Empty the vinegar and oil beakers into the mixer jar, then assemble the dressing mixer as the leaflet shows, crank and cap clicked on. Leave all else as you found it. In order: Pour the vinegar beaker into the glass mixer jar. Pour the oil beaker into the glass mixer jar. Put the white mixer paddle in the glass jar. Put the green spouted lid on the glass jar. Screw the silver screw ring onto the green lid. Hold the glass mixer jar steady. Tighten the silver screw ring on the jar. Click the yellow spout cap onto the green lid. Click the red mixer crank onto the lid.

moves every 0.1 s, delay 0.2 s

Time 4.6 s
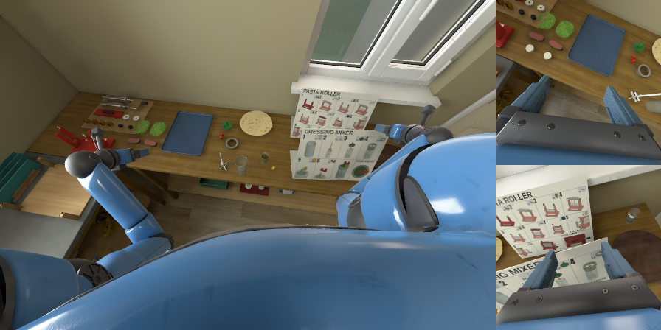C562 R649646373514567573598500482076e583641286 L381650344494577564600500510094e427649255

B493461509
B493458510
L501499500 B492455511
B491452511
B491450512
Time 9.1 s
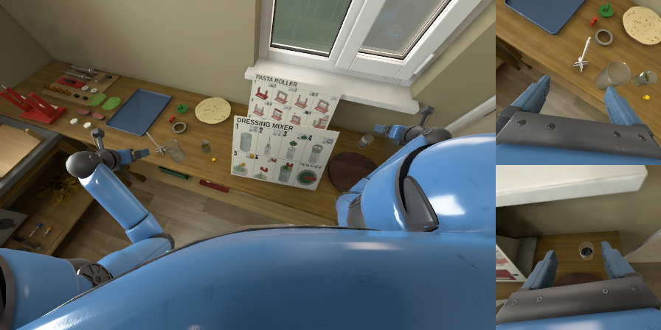C562 R649646373514567573598500482076e583641286 L381649344494577564600500510094e427649255

hold
hold
hold
R504525507499500500500
R509550513497500501500
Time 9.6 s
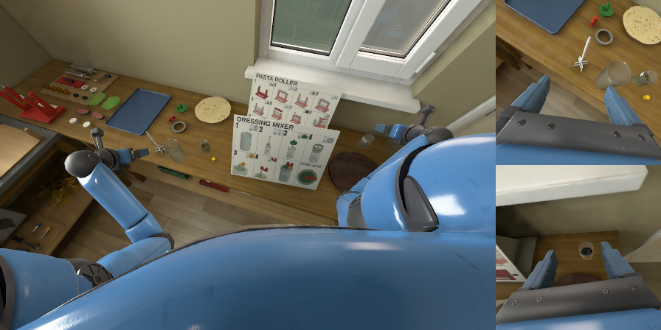C562 R649646373514567573598500482076e583641286 L381649344494577564600500510094e426649255

R511559515496500501500
R510554514497500500500
R506534508498500500500
R502511502
R500500499
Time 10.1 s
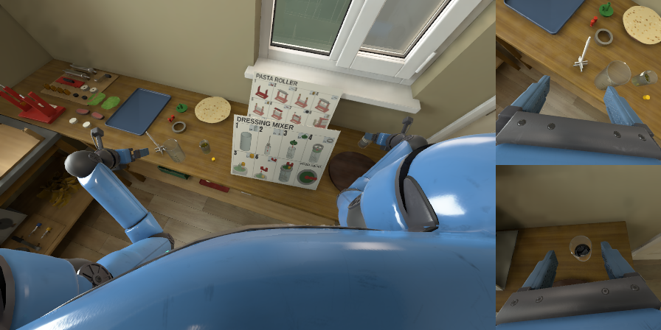C562 R653672379512571569598500482076e584639289 L381649344494577564600500510094e426649255

hold
hold
hold
R501506504
R502513508
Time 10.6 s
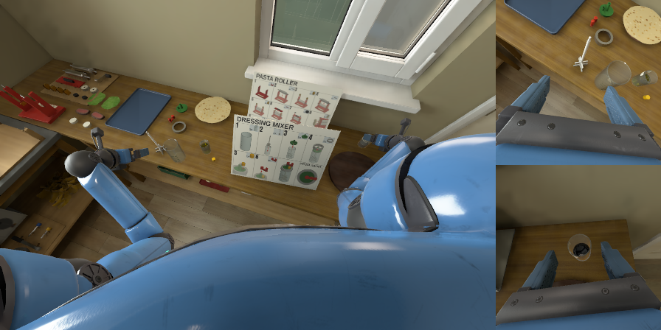C562 R654672379513571569598500482076e584639289 L381649344494577564600500510094e426649255

R503522514
R503528519
R503528517
R503523513
R502519510
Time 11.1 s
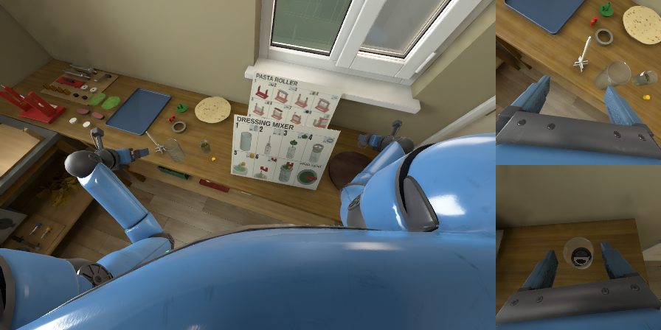C562 R655684387513571569598500482076e588635294 L381649344494577564600500510094e426649255

R501516508
R501509504
R500503501
hold
R500499500500500500465
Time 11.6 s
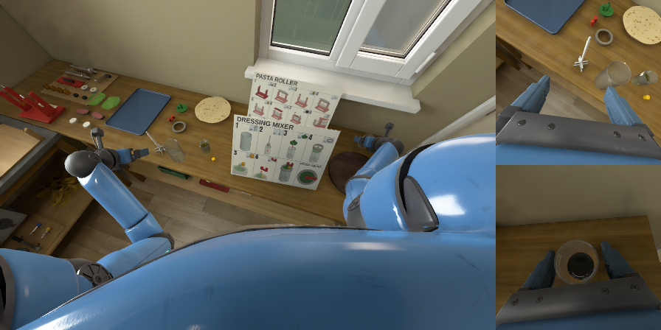C562 R656691391513571569598500482076e590632298 L381649344494577564600500510094e426649255

hold
hold
hold
hold
hold
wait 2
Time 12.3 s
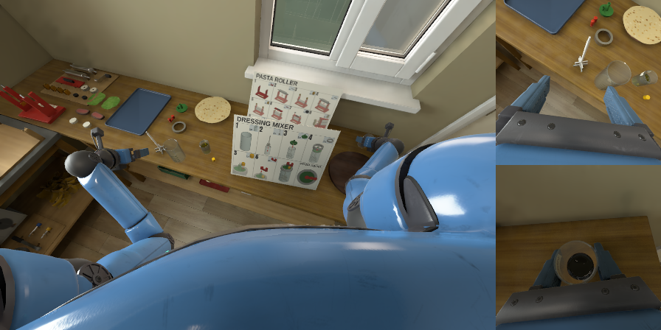C562 R656691391513571569598500482053e590632298 L381649344494577564600500510094e426649255

R500498499
R499488499
R495477500500499500500
R482468500500495499500
R468463499501492499500
R461461499501491499500
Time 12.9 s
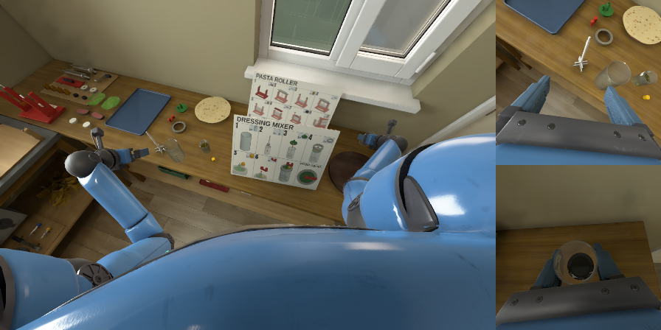C562 R652682390511571570599500485052e587635296 L381649344494577564600500510094e426649255

R458461500500490499500
R458462500500490499500
R459463499501490499500
R459462499501490499500
R459462499500490499500
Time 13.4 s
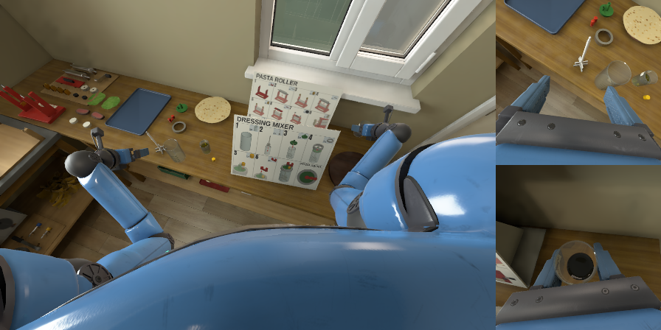C562 R630661390501570571600497502052e577641291 L381649344494577564600500510094e426649255

R459462499500490499500
R458462499500489499500
R458462500500489499500
R459462500501490499500
R458462499501490499500
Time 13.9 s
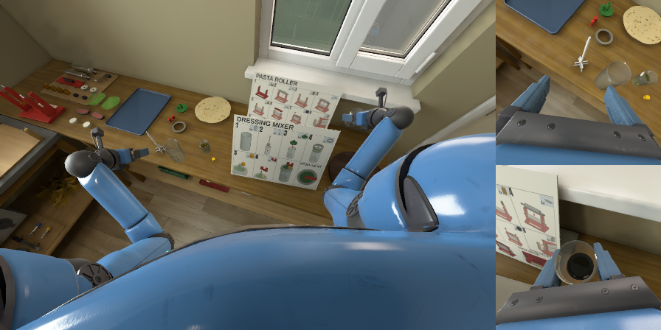C562 R608640389490570571598494520052e573642294 L381649344494577564600500510094e427649255

R457463499500489499500
R455465499500489499500
R453469499500489499500
R450474498501489499500
R447480498501488498500
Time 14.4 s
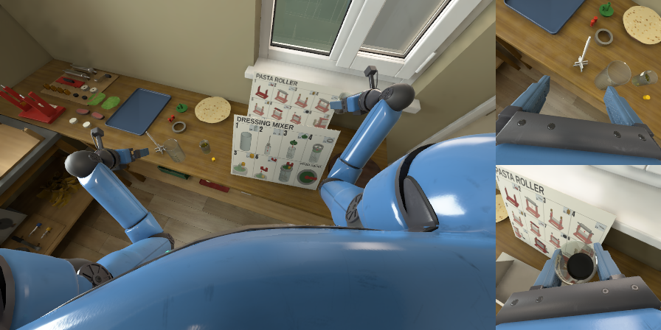C562 R584621388479570568592491538052e570639301 L381649344494577564600500510094e426649255

R445485498500488498500
R449490498500489499500
R468495499500493500500
R489499499
hold
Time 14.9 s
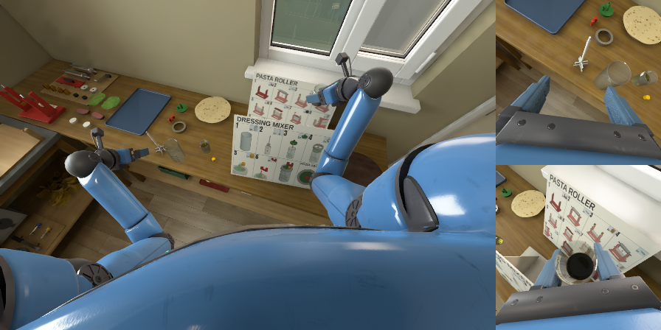C562 R559615387469570564583488554052e563638306 L381650344494577564600500510094e427649255

hold
hold
hold
R499499500
hold
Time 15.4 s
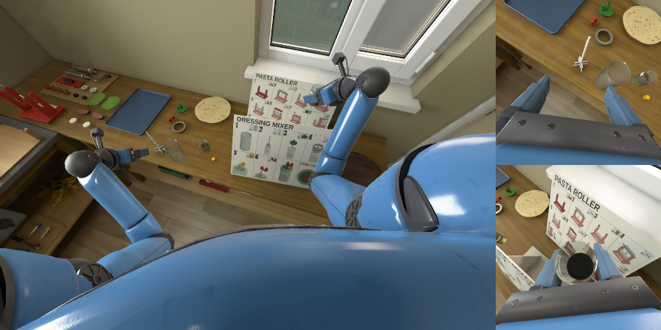C562 R559615387468570563583489555052e563638305 L381649344494577564600500510094e426649255

R500499500
R500499500
hold
hold
R476499499500495499500
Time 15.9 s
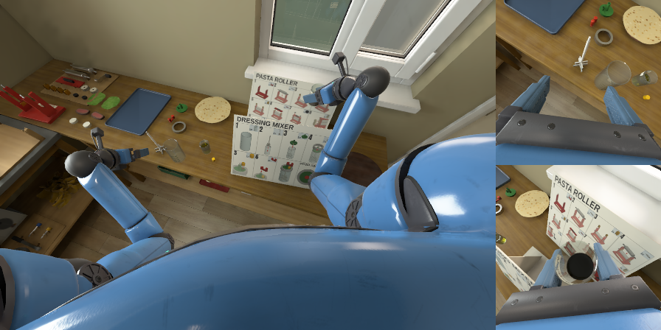C562 R558615387468570563583489555052e563638306 L381649344494577564600500510094e426649255

R452499497501490498500
R443500497501488498500
R444500497500488499500
R444499497500489499500
R445499496500489499500
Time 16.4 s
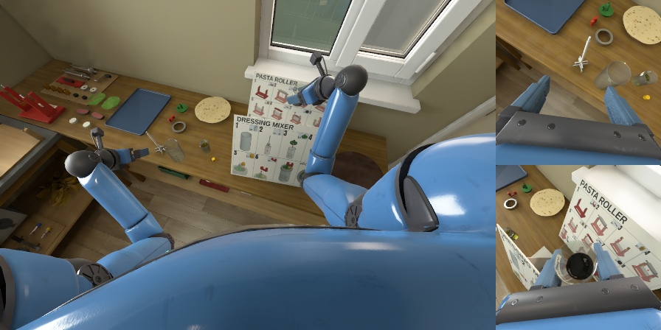C562 R536615386460571558573486567052e554639307 L381650344494577564600500510094e427649255

R446499496501488498500
R446499496501488498500
R445500497500489499500
R445500497500489499500
R445499496501489499500
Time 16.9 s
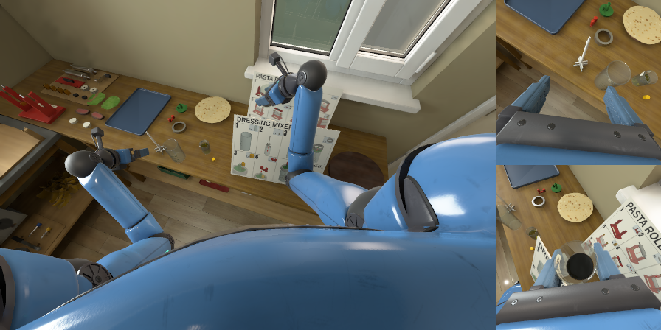C562 R505615384451572549556484581052e541637309 L381649344494577564600500510094e427649255

R445499496501489499500
R446499496500489498500
R446499496500488498500
R446499496501488499500
R446499496501489499500
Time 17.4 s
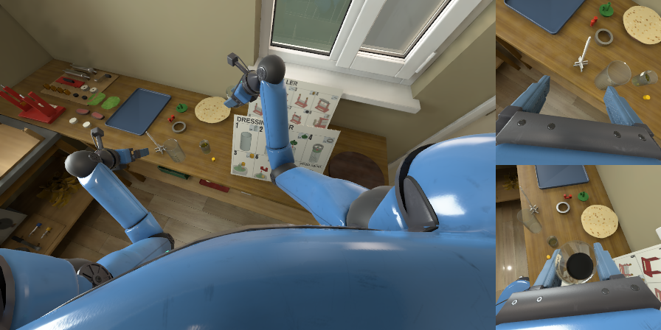C562 R475615383444574537537481591052e526632312 L381649344494577564600500510094e427649255

R446499496500489499500
R446499497500489499500
R446499497501489499500
R446499496501489499500
R446500496501489498500
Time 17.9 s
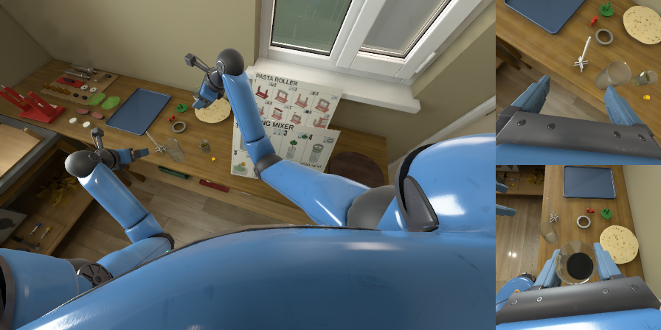C562 R444615381439575525516480597052e512624315 L381649344494577564600500510094e427649255

R447501497501489498500
R448507497501488499500
R452516497501488499500
R461529497500489499500
R471539498500491499500
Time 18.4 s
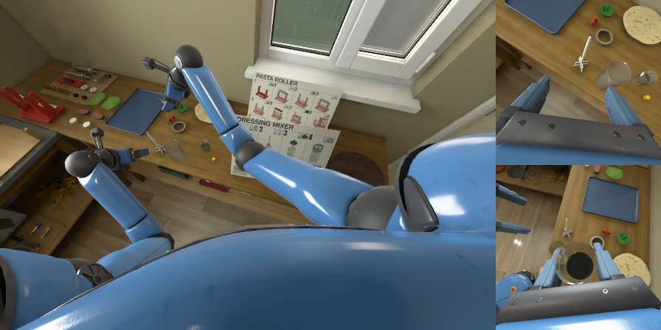C562 R415619378438577512493479598052e498610318 L381649344494577564600500510094e427649255

R483548499501492500500
R494551500501494500500
R500554500500495499500
R502552501500496499500
R503543501500497500500
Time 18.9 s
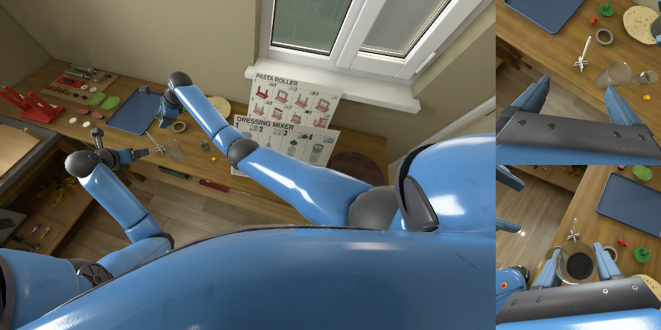C562 R406645377438579503478479595052e495609317 L381649344494577564600500510094e427649255

R502530501501498500500
R502516500
R501504500500499500500
R501499500
hold
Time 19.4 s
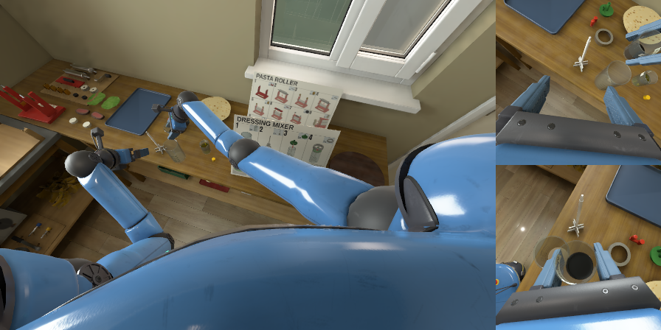C562 R406659377438579501474479594052e496609317 L381649344494577564600500510094e427649255

R500500500501500500500
R498499501504494499500
R495498501508488498500
R494498501511486498500
R494499500511486498500
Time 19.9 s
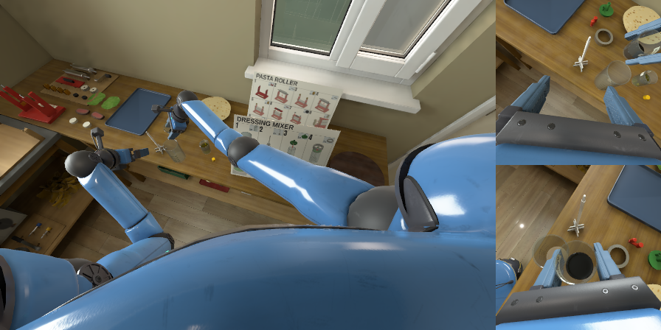C562 R405659378439580500465473590052e494605318 L381649344494577564600500510094e427649255

R495498500511485499500
R494497500511485499500
R494499499511486499500
R494498499511486500500
R494499499511486501500
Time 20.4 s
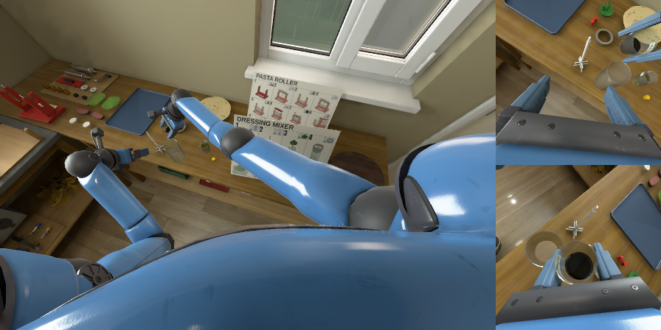C562 R402658378441581501442457569052e490598320 L381649344494577564600500510094e427649255

R493498499511486502500
R494499498511486502500
R494498498511486503500
R495498498511487503500
R495498497510488503500
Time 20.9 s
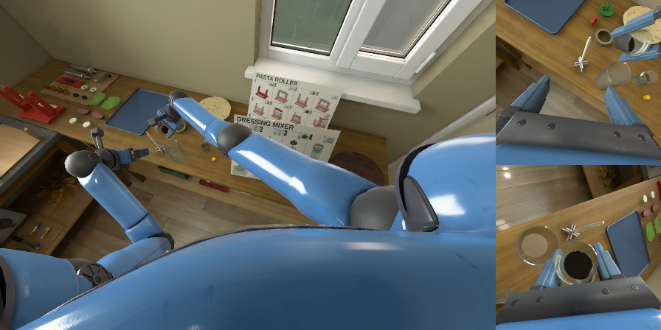C562 R398658377438579501429443541052e489596320 L381649344494577564600500510094e427649255

R495499497509489504500
R495498498509489505500
R496498497510490505500
R496498497510490505500
R496499496509490506500
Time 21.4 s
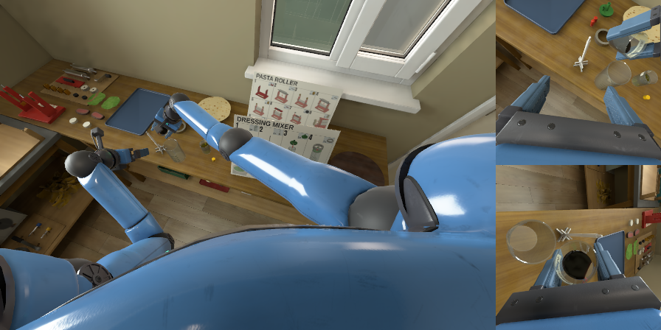C562 R396657376432573502428432513052e491601318 L381649344494577564600500510094e427649255

R497498497509490506500
R497498497510491507500
R497498497510492508500
R498499496510492508500
R499498496510493509500
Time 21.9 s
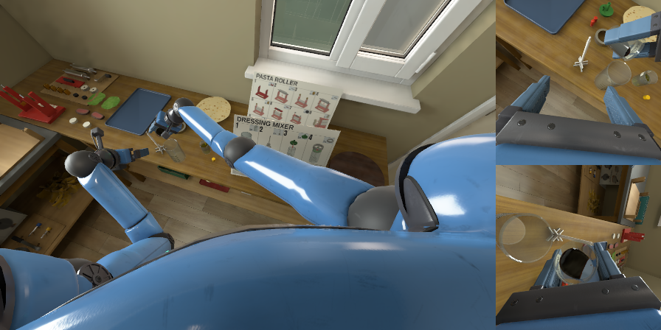C562 R393657374423564502436424487052e493608316 L381649344494577564600500510094e427649255

R499497496510493510500
R499498497509494510500
R499498497509495510500
R500498496510495510500
R501497495510495511500
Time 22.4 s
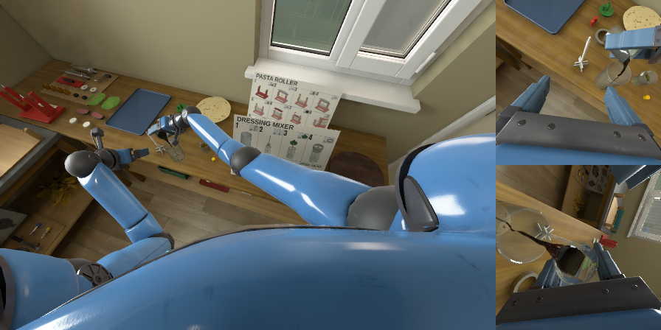C562 R393656372413549502453418466052e498616313 L381649344494577564600500510094e427649255

R502497495510495512500
R502498496511496513500
R503498496511497514500
R504498495511497515500
R505498496510497514500
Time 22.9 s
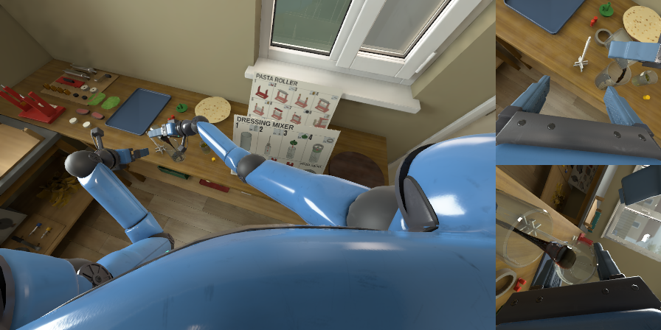C562 R393655370404527502476419446052e502622310 L381649344494577564600500510094e427649255

R503498498507499508500
hold
hold
hold
hold
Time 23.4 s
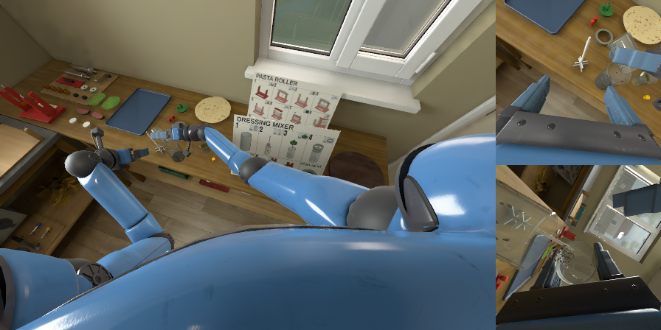C562 R395654369401514502487423437052e503623310 L381649344494577564600500510094e427649255

hold
hold
hold
R500500499500499500500
R500500498
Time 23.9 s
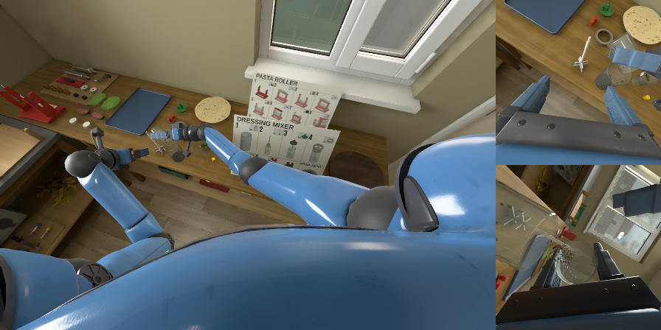C562 R395654369401514502487423437052e503623310 L381649344494577564600500510094e427649255

hold
hold
hold
hold
R498500502494502492500
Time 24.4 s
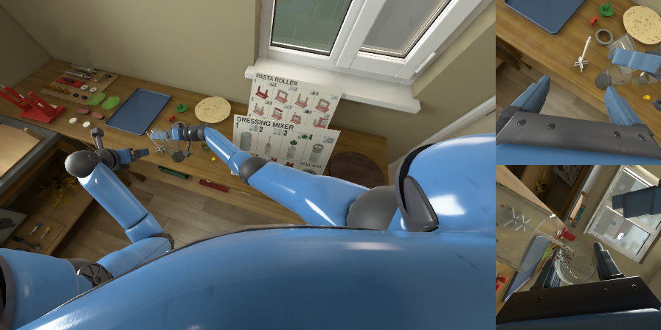C562 R395654368401514502488423437052e503623310 L381649344494577564600500510094e427649255

R496502505487504484500
R496503507482506480500
R498503509480509477500
R500503509478511476500
R503503509474516477500
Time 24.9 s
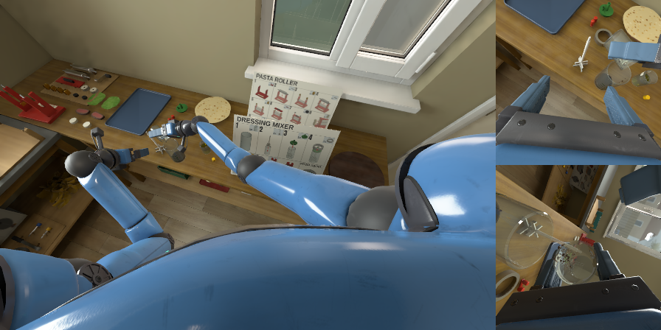C562 R393656371409542503460417460052e500619311 L381649344494577564600500510094e427649255

R506504509471521477500
R510503510469527480500
R514502509468532482500
R516498507468535487500
R516490506470536492500
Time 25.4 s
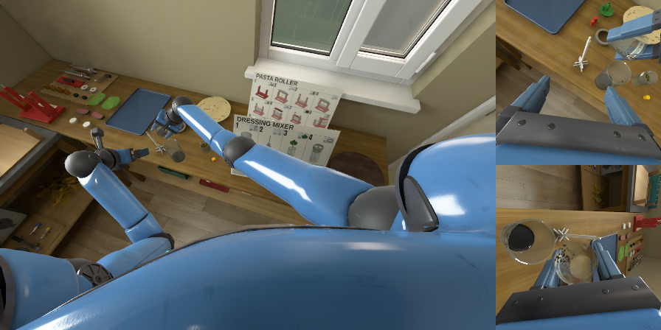C562 R397658376434576503428437529052e491602318 L381649344494577564600500510094e427649255

R512473504479529496500
R506453502489518500500
R503442500495511501500
R503439500498508502500
R511440501499508503500
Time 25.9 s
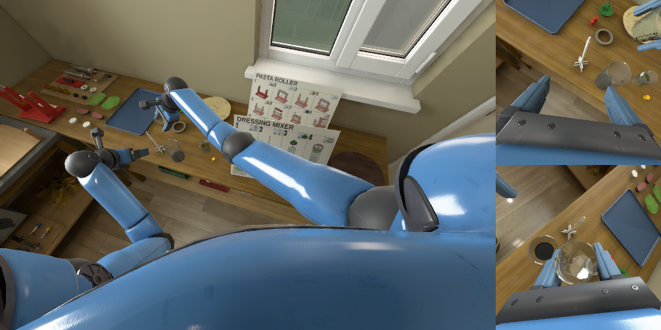C562 R403640378441581505450459576052e492603318 L381649344494577564600500510094e426649255

R525445502499511504500
R541459503498513504500
R554475503498514504500
R561487503498515504500
R563495503498515504500
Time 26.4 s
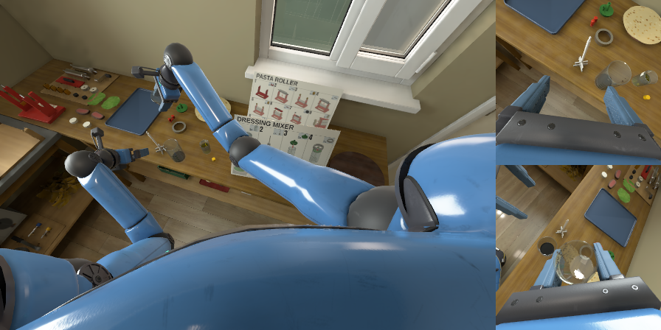C562 R420615380438577517471458586052e499612318 L381650344494577564600500510094e427649255

R563499503498514504500
R563500503498514504500
R563500503498514504500
R564500504499514504500
R564500504499514504500
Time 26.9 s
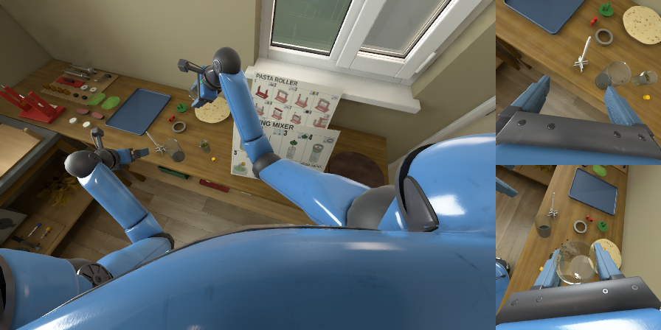C562 R455613382439573532500460592052e517627314 L381649344494577564600500510094e427649255

R565500503498515504500
R564500503498515504500
R564500503499514503500
R547499502499510502500
R521500501
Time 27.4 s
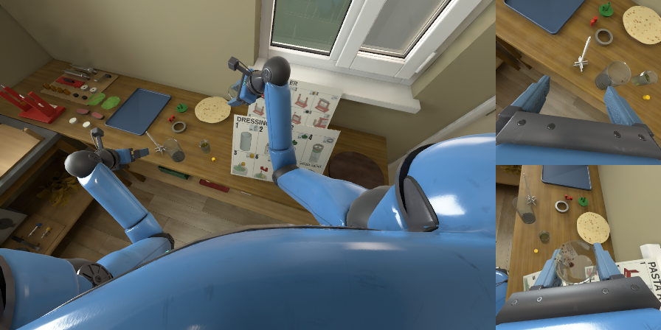C562 R490613384445570546529464589052e534636310 L381649344494577564600500510094e427649255

R503500500500501500500
hold
hold
R518500501500504501500
R545500502499510503500
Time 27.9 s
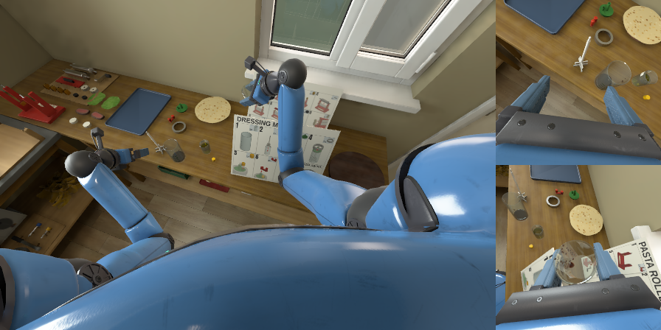C562 R495613384447570548533465588052e537636310 L381650344494577564600500510094e427649255

R562499503499513504500
R566499503498514504500
R565499503498515504500
R564499503499515504500
R564500503499515503500
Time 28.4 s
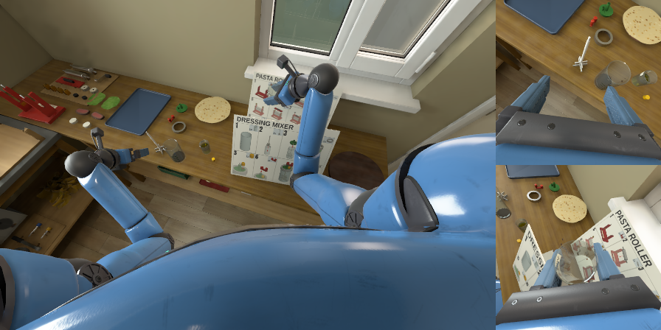C562 R526613386454567558555470578052e550639307 L381649344494577564600500510094e426649255

R564500503498515503500
R565501503498515504500
R565503503498515504500
R564508503498515504500
R562514503498516503500
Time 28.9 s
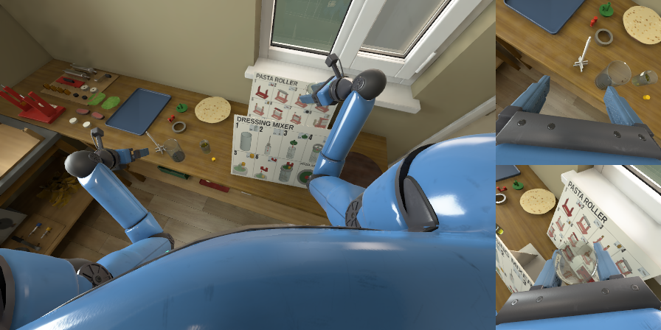C562 R561614388467566567577477560052e564639304 L381649344494577564600500510094e426649255

R559521502499515503500
R557529502499514503500
R554536502499514503500
R550540502499514503500
R548542502499513503500
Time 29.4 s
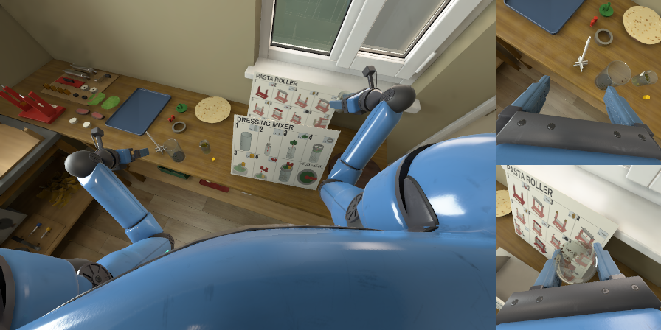C562 R594627389481567572591485537052e572641296 L381649344494577564600500510094e426649255

R547543501498513503500
R547544501498513503500
R547544501499513502500
R547544501499513502500
R547543501498513503500
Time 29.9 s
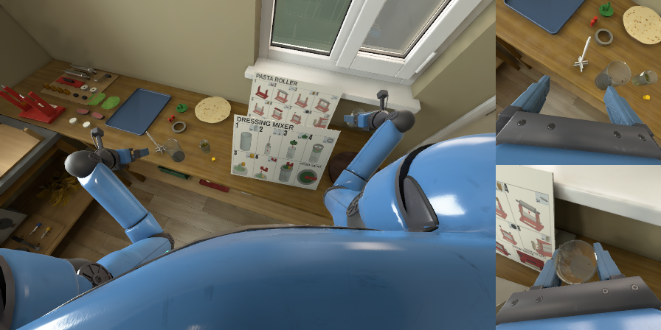C562 R621651390495568573599492514052e575642291 L381649344494577564600500510094e427649255

R547543502498513503500
R547543502499513502500
R544542501499512502500
R539539501499511502500
R530535500499508502500
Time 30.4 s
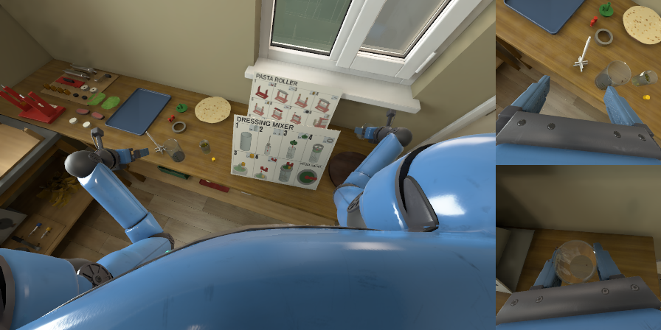C562 R646675390507570571600498491052e584637293 L381649344494577564600500510094e426649255

R518531500499505501500
R509524501499503500500
R502516501
R499509500
R499503500
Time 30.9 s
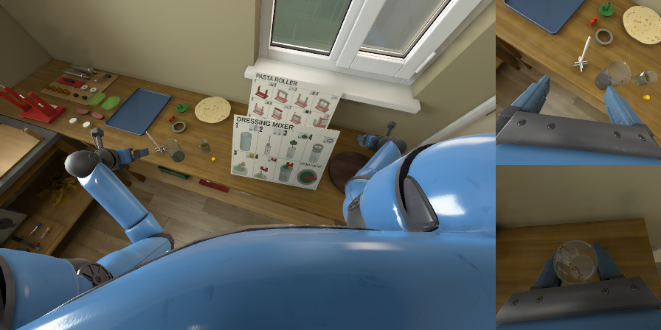C562 R656690390512571569598501482052e590632297 L381649344494577564600500510094e426649255

hold
hold
hold
hold
R500500501
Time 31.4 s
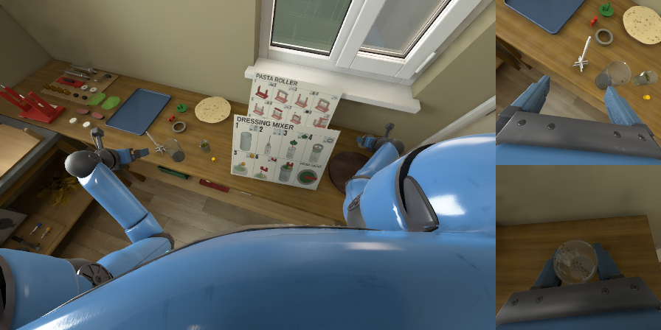C562 R656691390512571569598500482052e590632298 L381649344494577564600500510094e426649255

hold
R500500501
hold
hold
hold
